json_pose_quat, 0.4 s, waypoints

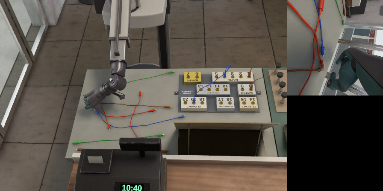R 581 -133 49, -50 -59 -63, 82 -55 -14, 13, tips 17 25 104, 17 70 106, 6 36 87, -9 31 79, -18 32 71. Base. Camera 1724 432 1484, -63 -15 -76, -13 99 -9
{"arm": {"position": [0.581, -0.133, 0.049], "rotation": [0.145, 0.782, 0.451, -0.405], "gripper": 0.013, "thumb": [0.017, 0.025, 0.104], "index": [0.017, 0.070, 0.106], "middle": [0.006, 0.036, 0.087], "ring": [-0.009, 0.031, 0.079], "little": [-0.018, 0.032, 0.071]}, "base": [0.000, 0.000, 0.000]}

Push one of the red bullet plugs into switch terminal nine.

{"arm": {"position": [0.578, -0.134, 0.028], "rotation": [0.144, 0.784, 0.447, -0.406], "gripper": 0.004, "thumb": [0.018, 0.033, 0.102], "index": [0.019, 0.062, 0.103], "middle": [0.006, 0.035, 0.085], "ring": [-0.009, 0.030, 0.077], "little": [-0.017, 0.032, 0.070]}}
